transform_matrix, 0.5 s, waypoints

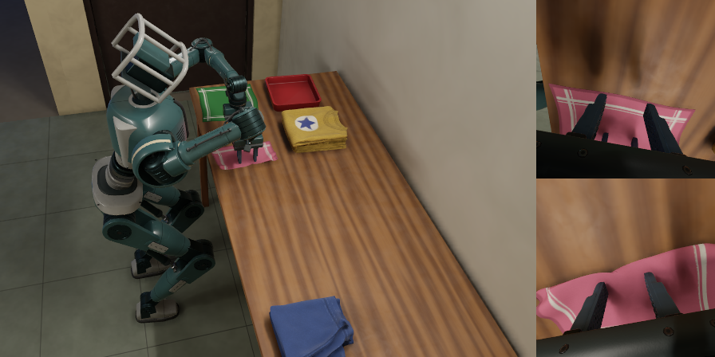R 383 -14 14, 1 1 -100, -100 2 -1, 49. L 375 105 58, 0 -13 -99, 100 -5 1, 50. Base. Camera 15 -1431 1384, 22 67 -71, 96 -26 5
right matrix: -0.021 -1.000 0.009 0.383 -1.000 0.021 0.009 -0.014 -0.009 -0.009 -1.000 0.014; gripper: 0.049
left matrix: 0.046 0.999 0.001 0.375 0.991 -0.045 -0.127 0.105 -0.127 0.006 -0.992 0.058; gripper: 0.050
base: 0.000 0.000 0.000

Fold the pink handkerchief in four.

right matrix: -0.021 -1.000 0.009 0.383 -1.000 0.022 0.016 -0.015 -0.016 -0.009 -1.000 0.022
left matrix: 0.046 0.999 0.005 0.375 0.994 -0.045 -0.101 0.093 -0.101 0.010 -0.995 0.048
